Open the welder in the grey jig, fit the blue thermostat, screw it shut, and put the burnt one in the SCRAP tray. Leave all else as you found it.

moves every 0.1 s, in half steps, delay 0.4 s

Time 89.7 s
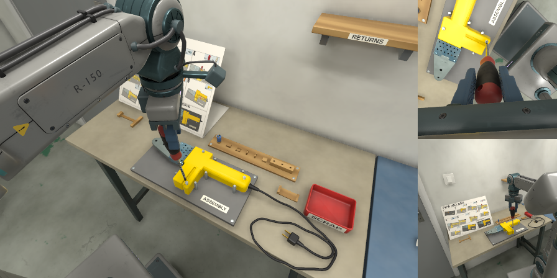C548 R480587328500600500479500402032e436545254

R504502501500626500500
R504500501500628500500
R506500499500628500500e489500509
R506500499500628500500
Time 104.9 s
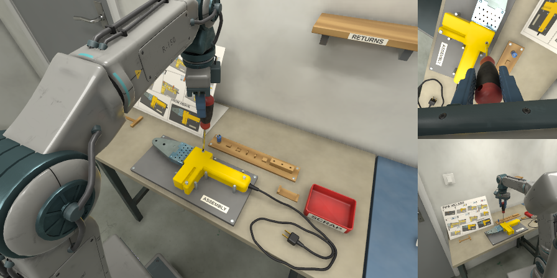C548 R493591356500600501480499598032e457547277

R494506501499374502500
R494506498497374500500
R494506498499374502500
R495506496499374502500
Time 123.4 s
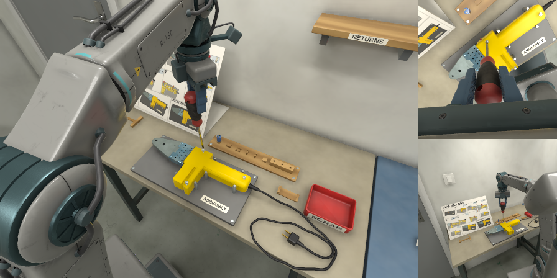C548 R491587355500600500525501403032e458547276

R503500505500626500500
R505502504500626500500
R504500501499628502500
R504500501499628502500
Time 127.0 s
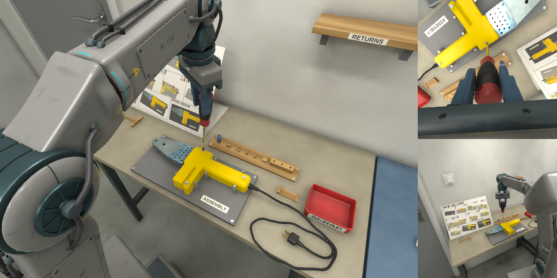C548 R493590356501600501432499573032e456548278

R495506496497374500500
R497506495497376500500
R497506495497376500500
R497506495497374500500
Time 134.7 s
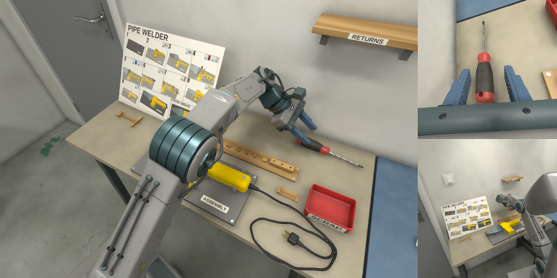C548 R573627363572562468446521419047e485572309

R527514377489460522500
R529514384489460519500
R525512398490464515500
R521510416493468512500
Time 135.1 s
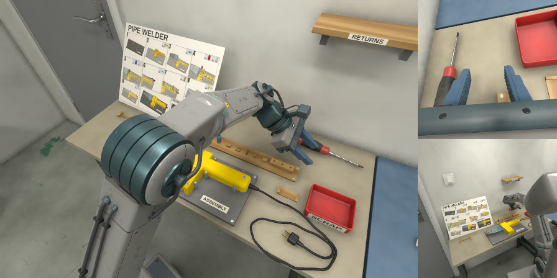C548 R570627340571566476458512410047e477557290

R518508437495476509500
R513504456496484505500
R505502478497490503500
hold
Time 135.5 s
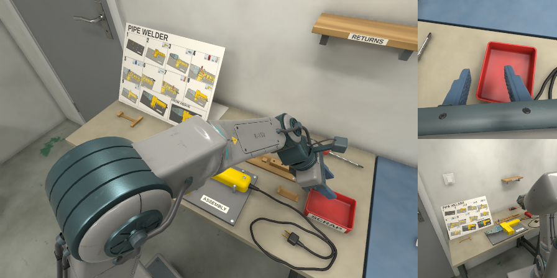C548 R575629321568572488479503402047e474552278

R501500498500500500500
hold
R500500500
R500502500500500500467
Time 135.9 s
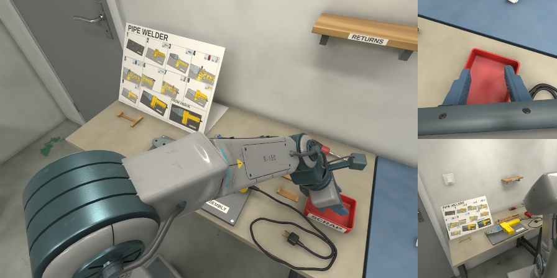C548 R577630313566575494490500400047e472550271

R500506500
R502510501
R502520504
R503530505
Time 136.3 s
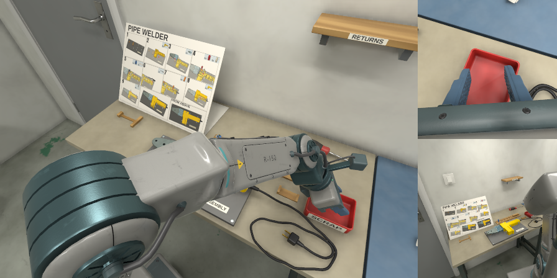C548 R577630313567574494490500400032e472550272

R505540507
R508542509
R513534519
R517522530e533516514
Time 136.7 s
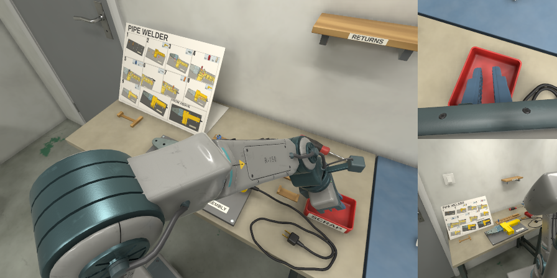C548 R578634313566574494490500400014e474551273

R520508538
R524502540
R528500547
R532500553
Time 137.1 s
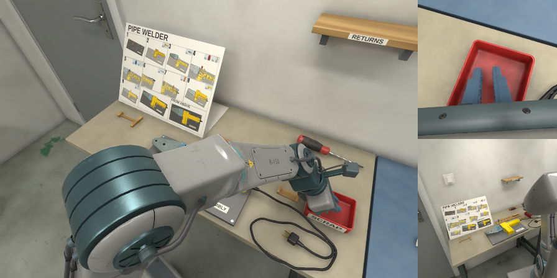C548 R580641317566574493490500400014e479554276

R535500558
R534500557
R532500553
R528500544
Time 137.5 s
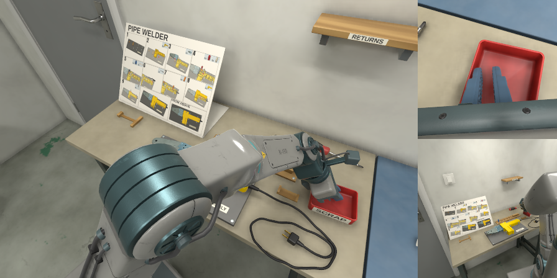C548 R586641326566574493490500401014e486558281

R521500534
R515500523
R507498514
hold
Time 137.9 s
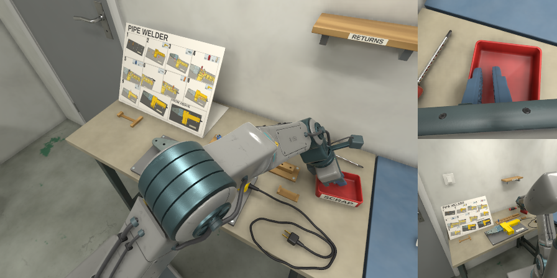C548 R592641336566575493490500400014e492563285

hold
hold
R491482492
R482462485
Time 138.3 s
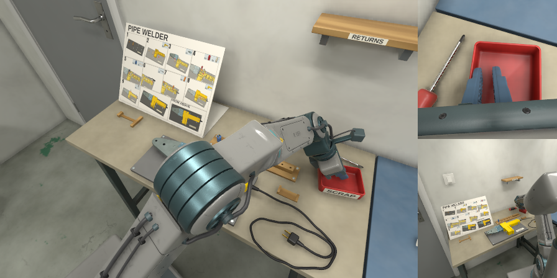C548 R594641340566574493490500400014e495566288

R471446481
R469450484
R473458488
R481470492
R491484495
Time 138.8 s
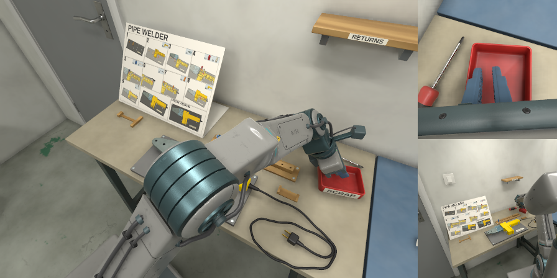C548 R592636339567574494490500400014e493564287

hold
hold
R500500500
hold
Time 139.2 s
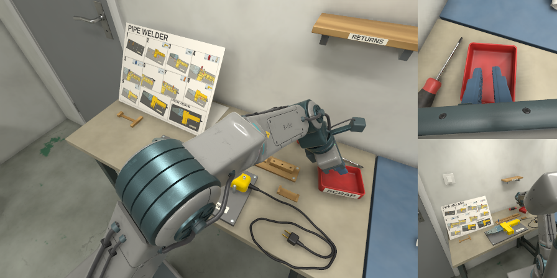C548 R587628336567574494490500400014e487559283

R495498503
R484492510498496499500
R466484521497490500500
R449476530496486499500e460480501
R430470538496482499500e445474501
R410462545494476498500e431470495
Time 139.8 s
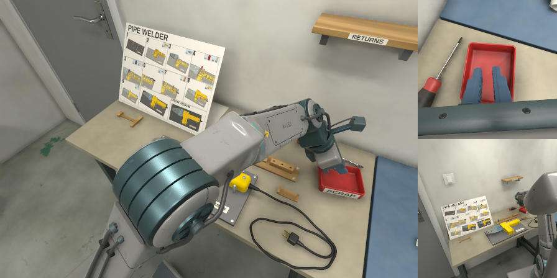C548 R586628337567574494490500400014e485558283

R396458543494472498500e423468486
R383456540494470498500e416468476
R370454534494468498500e410468464
R362456525494466498500e409472450
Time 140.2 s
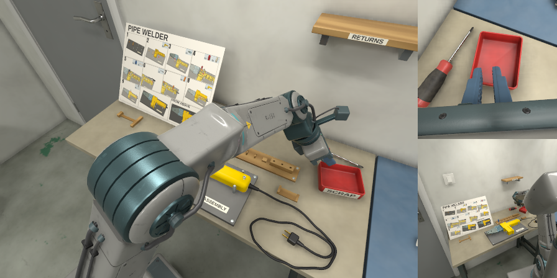C548 R577624342568574498499498400014e479555283

R357460516496464499500e413474435
R356466504499462502500
R356474494500462503500
R361482486500462503500e443496400
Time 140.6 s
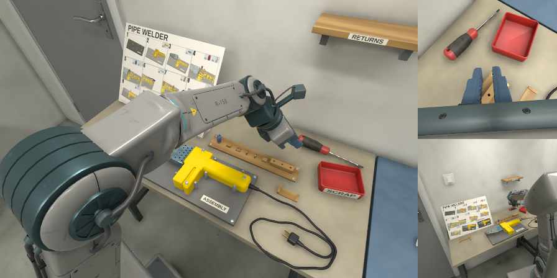C548 R550614351568572511523493403014e457547275

R369490476502462504500e462502393
R372498469502460507500e477508384
R383502462504462508500e489514389
R400512466502464510500e502520400
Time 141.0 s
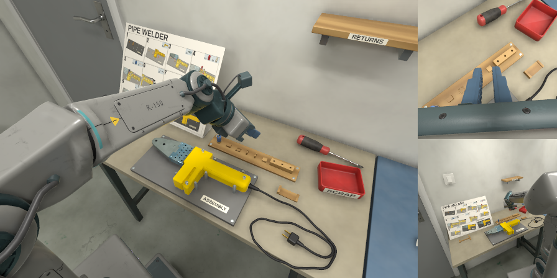C548 R524608352564572526545492411014e445544263

R412516465502468510500e514522408
R422516466504470508500e521522419
R436520470504474508500e525522432
R460528467501480506500
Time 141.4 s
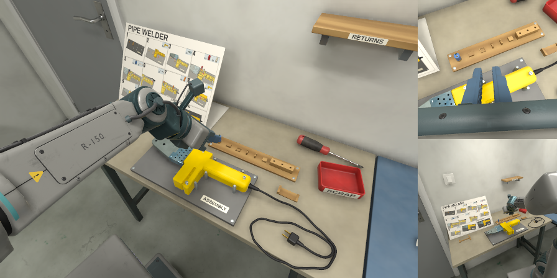C548 R498607347553574543567495426014e439546241

R482534462496486502500
R496530468494490501500
R498520480496494499500
hold
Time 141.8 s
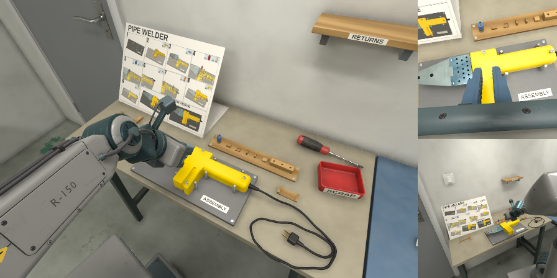C548 R481611339536575555582502444014e443551221

hold
hold
hold
R500500500500500500540
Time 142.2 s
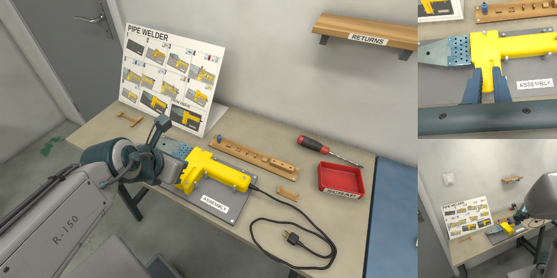C548 R480616334533577555586500449014e444553217

R500500500500500500540
R500500500500500500540
R500500500500500500522
hold
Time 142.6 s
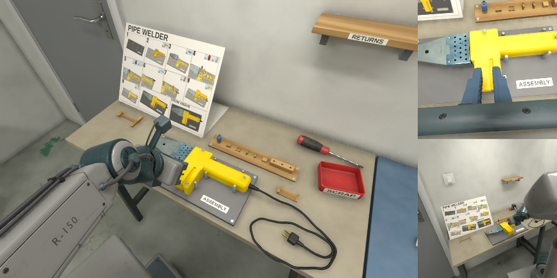C548 R480616334533577555586500449014e444553217

hold
hold
hold
R505522509
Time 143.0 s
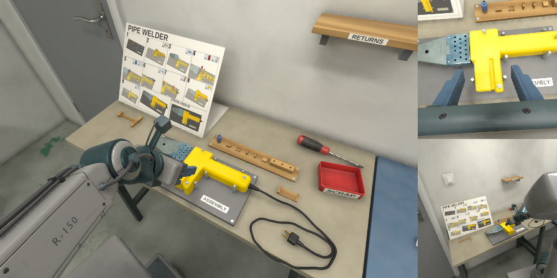C548 R480616334533577555586500449066e444553217

R510548519
R514568524500498500500
R514568524
R512558520
R507544516
R505522507
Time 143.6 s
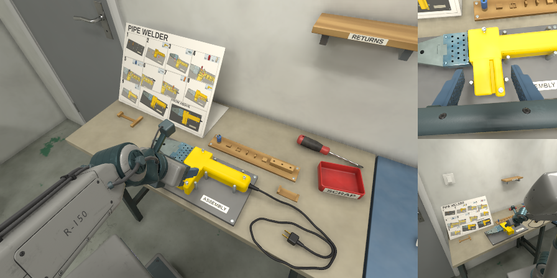C548 R481624337533577555586500449066e444550223

hold
hold
R500500500
R500500500499500502493
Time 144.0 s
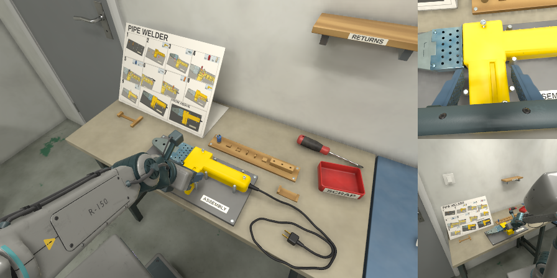C548 R483634340533576556586500449066e443547233

R500500500
R500500500500500500493
hold
R500500500500500500493
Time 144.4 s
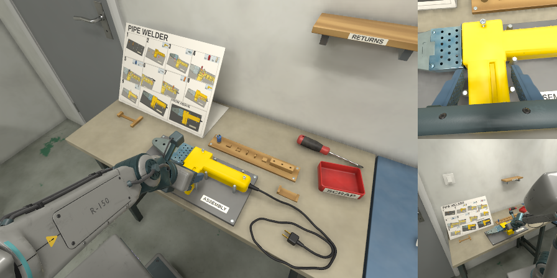C548 R483634340533577555586500449058e443547233

hold
hold
hold
R500486500
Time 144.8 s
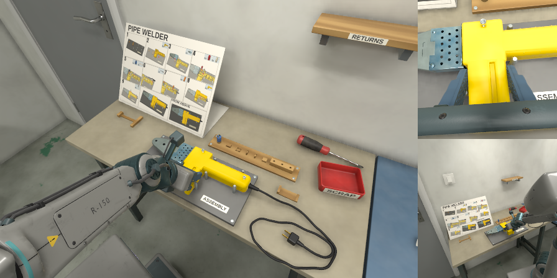C548 R483634340532577555586500450053e443547233

R500474500
R500466500
R500468500
R502478501
R503488500
hold
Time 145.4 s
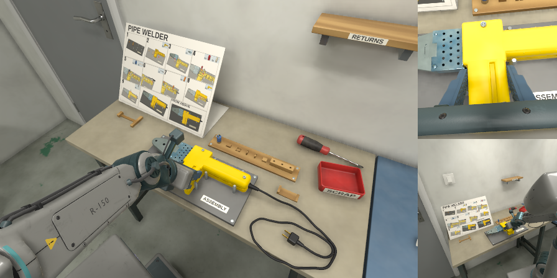C548 R483631340532577555586500449053e444548231

hold
R503500500
R503506500
R501516498
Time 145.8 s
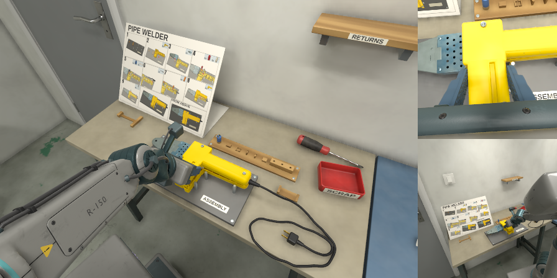C548 R483627340531577555586501449053e445549229

R501522498
R501524498
R500528497
R498534499496500499504
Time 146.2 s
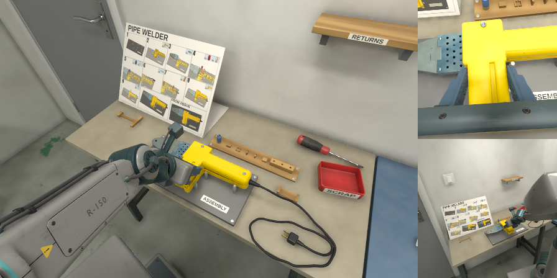C548 R483628340532577555586501450053e445548230

hold
hold
hold
hold
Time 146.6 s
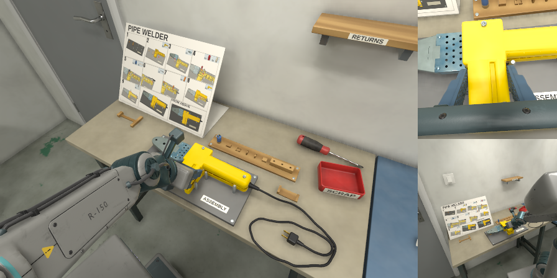C548 R483631340532575558586502449054e443548231

hold
R497514503
R497506503
R497500503
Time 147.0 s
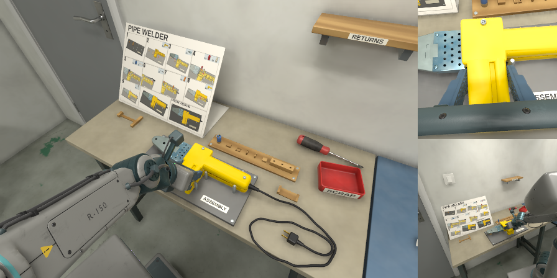C548 R483631340533575558586501449054e443548231

R499496502
hold
hold
hold
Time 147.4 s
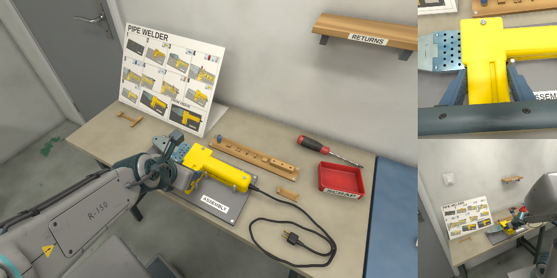C548 R483631340532576557586501449054e443548230

R500494500497500503500
R501492498495500506500
R501492498495500506500
R500496500497500503500
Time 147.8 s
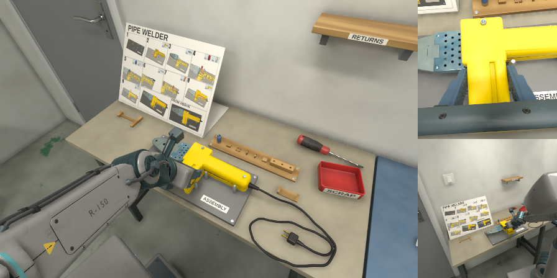C548 R483630340532577556586500449054e444548230

R500502500
R500504500498502499500
R500506500498500496500
R500508500498500496500
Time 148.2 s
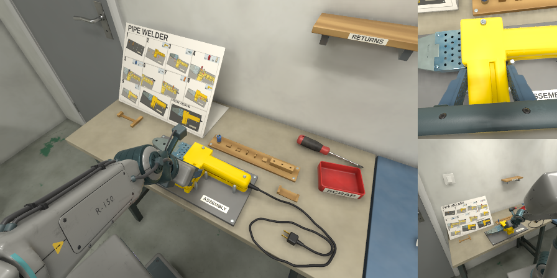C548 R483630340529580553586502450054e447548230

hold
hold
hold
R501496498496500502500
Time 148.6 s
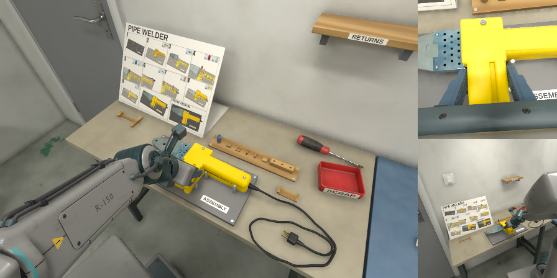C548 R483630340531579553586500450054e445548232

R501492498497500503500
R501492498
R501496498
R503500500
R503504500498500499500
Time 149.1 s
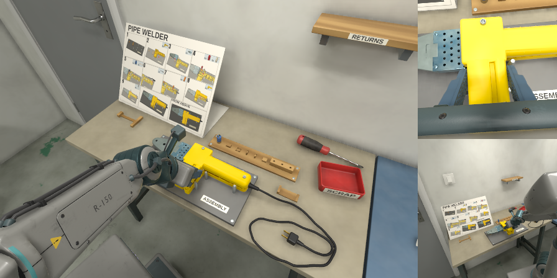C548 R483630340530580552586500449054e446548231

R501506498498500496500
R500508500
hold
R500502500498500499500
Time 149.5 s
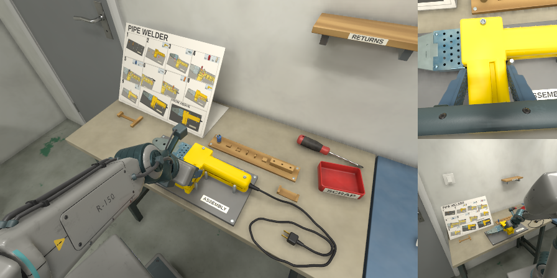C548 R484630340529580552586501450054e446548231

hold
hold
R502502501
R502504501498500499500
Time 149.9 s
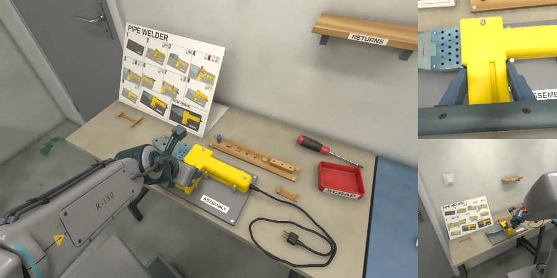C548 R484631340531580551586499450054e446548232

R502508501497500497500
R500510500498500496500
R500510500498500496500
hold
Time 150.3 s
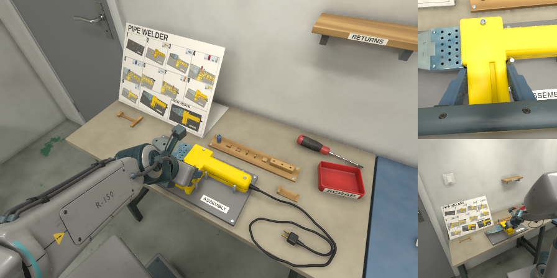C548 R484631340531580551586499450054e446547233

hold
hold
R502500501499500502500
R502498501
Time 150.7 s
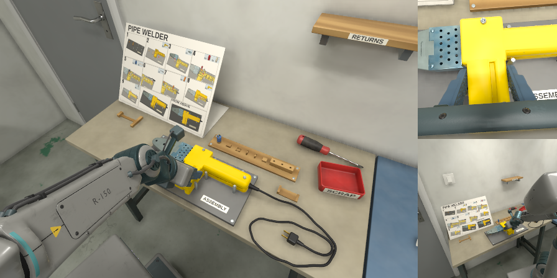C548 R483633340533580550586496449054e444547234

R502502501497500500500
R502506501
hold
hold
hold
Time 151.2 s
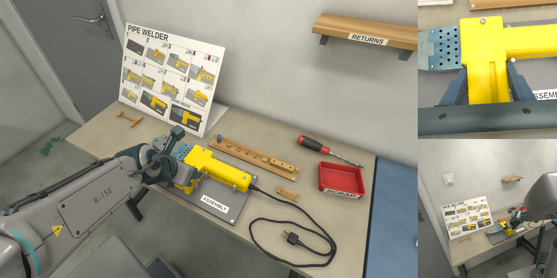C548 R484633340533581549586497449054e445547235

hold
hold
R501502498
R500502497
hold
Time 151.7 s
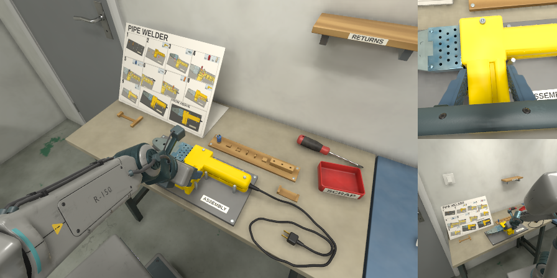C548 R484633340533580549586496448054e445547235

hold
hold
R501502498497500500500
R500506500496500502500
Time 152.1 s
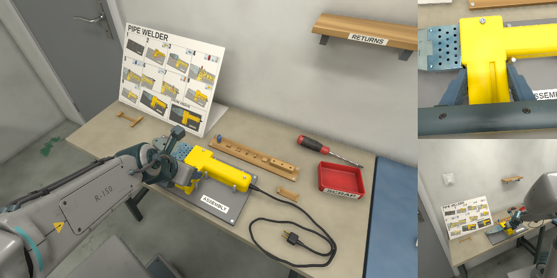C548 R483633340533581549586496449054e445547235

R500508500
R500506500
hold
hold
R501500498502500501512
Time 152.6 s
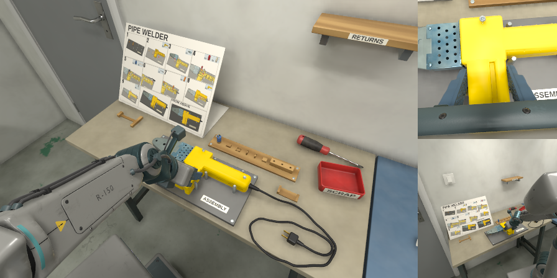C548 R483634340532582547586496449054e445547236

hold
hold
R499500502500500500500
hold
hold
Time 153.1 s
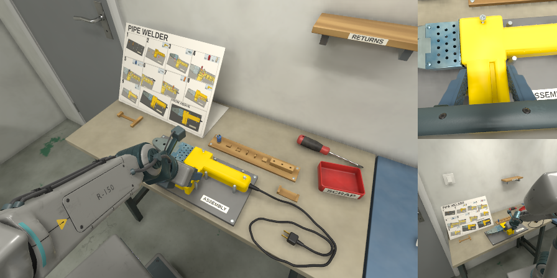C548 R484635340532582548586496449066e445547236

hold
hold
R498474499
R497450495
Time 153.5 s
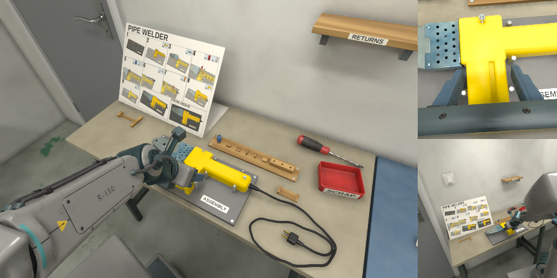C548 R483635340532582548586496449066e445547236

R495432493
R495432493
R495442496
R498458496
R498478499
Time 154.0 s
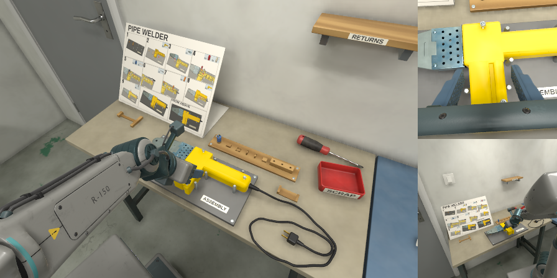C548 R483626339532582548586496449066e446548231

hold
hold
R502500501
hold
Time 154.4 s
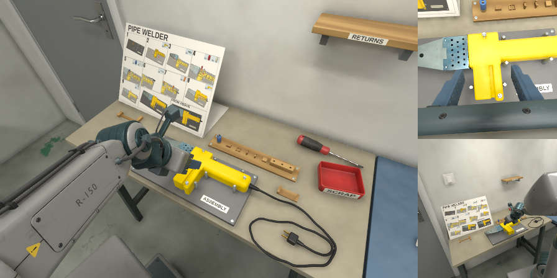C548 R482617338532582548586496449066e447550226

R503498503500502500500
R506494505498504499500
R514490512498508496500
R520484519497512495500
R529478527498518493500
